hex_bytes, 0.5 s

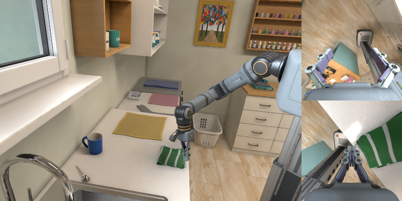R 213 617 789, 16 97 -20, -62 26 74, 0. L 581 179 220, 0 100 0, -59 0 81, 106. Camera 690, 2 38 92, 100 -6 0

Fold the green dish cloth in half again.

72A8BE81A699799507CAF800800800800800800000
